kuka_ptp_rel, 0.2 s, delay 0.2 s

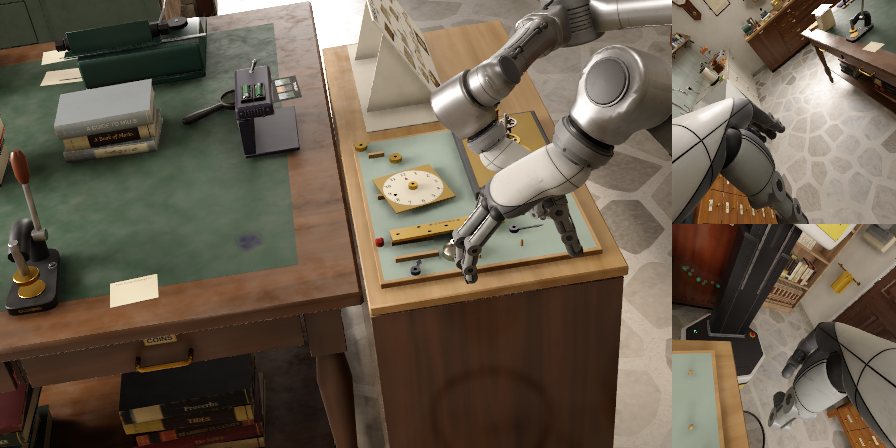R joints 53 54 -48 107 114 -92 -78, 512 -192 145, -3 1 -100, -75 66 3, 9, tips 17 32 122, 18 70 124, 7 47 80, -11 44 71. L joints 73 66 -42 121 70 -96 65, 633 238 434, 0 0 -100, -100 0 0, 104, tips 9 10 133, 25 -112 135, 6 -113 135, -11 -113 131. Torso joints 734. Base. Camera 837 1111 1172, 0 -80 -60, -99 10 -13

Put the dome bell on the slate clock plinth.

R: PTP_REL {A1 -1.54, A2 0.76, A3 0.68, A4 -2.17, A5 -1.73, A6 3.25, A7 1.91}
R: GRIP(11.9)
R: SET_middle({middle_x -0.2, middle_y 0.0, middle_z 1.2})
